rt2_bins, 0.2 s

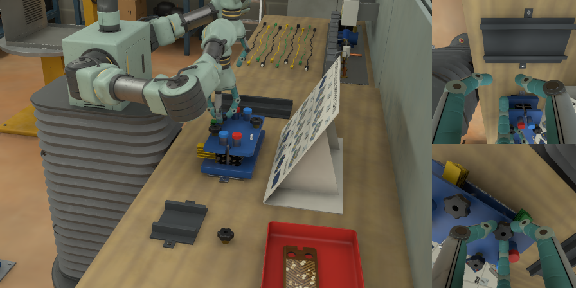R 398 -98 104, 2 4 -100, -9 100 4, 27, tips 0 -22 147, 17 11 146, -20 11 146. L 369 164 175, 0 -1 -100, 86 51 0, 43, tips 0 29 147, 26 -15 146, -25 -15 146. Base. Camera 687 -1395 692, -20 87 -46, 97 23 1

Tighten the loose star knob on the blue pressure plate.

0 128 128 131 128 128 130 231 128 110 140 149 140 149 107 141 148 128 128 128 128 128 128 177 128 128 128 128 128 128 128 128 128 128 128 128
